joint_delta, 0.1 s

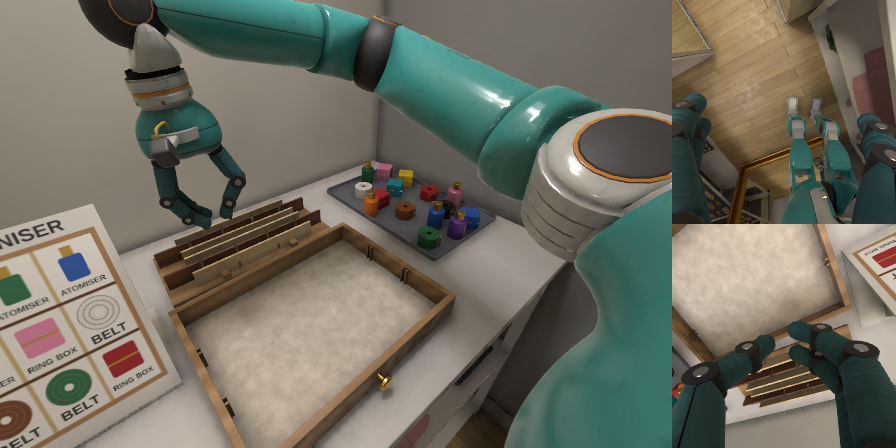R joints 77 93 -53 98 105 -105 20, 392 -432 1095, -8 -1 -100, 99 11 -8, 11, tips 0 -16 145, 12 11 146, -12 11 146. L joints 100 64 -78 98 -75 90 -35, 466 201 1055, 0 0 -100, 0 -100 0, 126, tips 0 75 145, 12 -74 147, -12 -74 147. Torso joints 487. Base. Camera 278 -55 1323, -12 -80 -58, -99 17 -2

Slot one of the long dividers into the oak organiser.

R479528497473499519536489t500506498i500498499m500498499 B500500500
